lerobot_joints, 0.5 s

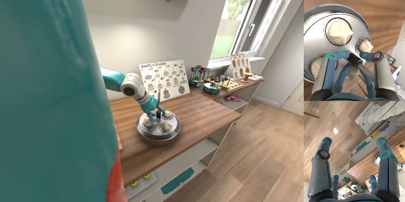R joints 92 33 -49 93 98 -115 -8, 412 -74 505, 0 0 -100, 0 100 0, 126, tips 0 -73 123, 72 0 123, 0 72 123, -72 0 123. L joints -13 61 -22 118 -151 46 77, 347 407 97, 54 -8 -84, 70 60 39, 36, tips 0 25 123, 25 0 122, 0 -24 123, -25 0 123. Torso joints 611. Base. Head 60 32. Camera 121 78 427, 42 74 -53, 87 -50 0
{"right_j1.pos": 91.9, "right_j2.pos": 32.6, "right_j3.pos": -48.6, "right_j4.pos": 92.8, "right_j5.pos": 98.3, "right_j6.pos": -114.7, "right_j7.pos": -8.2, "right_grip.pos": 100, "right_thumb_x.pos": 0.0, "right_thumb_y.pos": -72.6, "right_thumb_z.pos": 123.2, "right_index_x.pos": 72.4, "right_index_y.pos": 0.0, "right_index_z.pos": 123.3, "right_middle_x.pos": 0.0, "right_middle_y.pos": 72.4, "right_middle_z.pos": 123.3, "right_ring_x.pos": -72.4, "right_ring_y.pos": 0.0, "right_ring_z.pos": 123.3, "left_j1.pos": -13.3, "left_j2.pos": 61.1, "left_j3.pos": -22.3, "left_j4.pos": 117.6, "left_j5.pos": -150.7, "left_j6.pos": 45.8, "left_j7.pos": 76.8, "left_grip.pos": 28, "left_thumb_x.pos": 0.0, "left_thumb_y.pos": 25.4, "left_thumb_z.pos": 122.9, "left_index_x.pos": 25.4, "left_index_y.pos": 0.0, "left_index_z.pos": 122.4, "left_middle_x.pos": 0.0, "left_middle_y.pos": -23.7, "left_middle_z.pos": 122.5, "left_ring_x.pos": -24.7, "left_ring_y.pos": 0.0, "left_ring_z.pos": 123.0, "t1.pos": 610.7, "forward.pos": 0.0, "left.pos": 0.0, "turn_left.pos": 0.0, "pan.pos": 60.0, "tilt.pos": 31.9}

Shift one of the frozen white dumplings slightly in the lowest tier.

{"right_j1.pos": 91.9, "right_j2.pos": 32.6, "right_j3.pos": -48.5, "right_j4.pos": 93.1, "right_j5.pos": 98.4, "right_j6.pos": -114.7, "right_j7.pos": -8.0, "right_grip.pos": 100, "right_thumb_x.pos": 0.0, "right_thumb_y.pos": -72.5, "right_thumb_z.pos": 123.2, "right_index_x.pos": 72.3, "right_index_y.pos": 0.0, "right_index_z.pos": 123.3, "right_middle_x.pos": 0.0, "right_middle_y.pos": 72.3, "right_middle_z.pos": 123.3, "right_ring_x.pos": -72.3, "right_ring_y.pos": 0.0, "right_ring_z.pos": 123.3, "left_j1.pos": -21.0, "left_j2.pos": 67.5, "left_j3.pos": -17.1, "left_j4.pos": 125.9, "left_j5.pos": -149.4, "left_j6.pos": 46.0, "left_j7.pos": 80.5, "left_grip.pos": 29, "left_thumb_x.pos": 0.0, "left_thumb_y.pos": 25.7, "left_thumb_z.pos": 123.4, "left_index_x.pos": 25.0, "left_index_y.pos": 0.0, "left_index_z.pos": 123.3, "left_middle_x.pos": 0.0, "left_middle_y.pos": -25.0, "left_middle_z.pos": 122.9, "left_ring_x.pos": -24.6, "left_ring_y.pos": 0.0, "left_ring_z.pos": 122.9, "t1.pos": 611.0, "forward.pos": 0.0, "left.pos": 0.0, "turn_left.pos": 0.0, "pan.pos": 59.9, "tilt.pos": 31.9}
